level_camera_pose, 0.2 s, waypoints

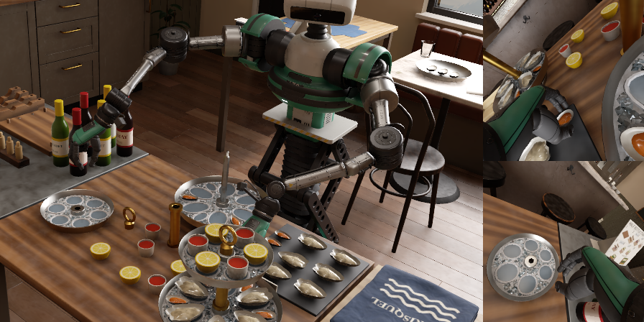R -389 924 1656, 1 100 1, -92 1 -39, 16, tips 15 31 124, 24 62 125, 7 62 125, -10 40 66, -21 39 60. L 95 1037 1379, 0 100 0, 63 0 78, 34, tips 15 -22 124, 24 -72 125, 6 -71 125, -10 -40 66, -21 -39 59. Base. Camera 1061, 4 46 88, 100 -9 0
R403731664501600501408501461016t500500500i500500500m500500500r500500500l500500500 L524759595500600500563500578034t500500500i500500500m500500500r500500500l500500500 B500500500

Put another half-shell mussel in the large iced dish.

R403731664501600501408501461015i501500500 L524759595500600500563500578026t500495500i500504500m500504500l500500499
